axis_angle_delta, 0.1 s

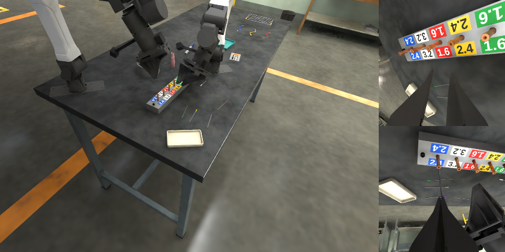R 244 -28 933, 23 44 -87, -90 44 -1, 1. L 215 80 871, 23 -52 -82, -8 83 -55, 24. Camera 832 -151 1317, -63 29 -72, 35 93 8

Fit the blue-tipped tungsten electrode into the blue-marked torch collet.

right position: 0.0 0.0 -0.1; rotation: -0.82 0.57 -0.01 0.2; gripper: 0.0
left position: 0.0 0.0 0.0; rotation: -0.48 -0.29 -0.83 0.1
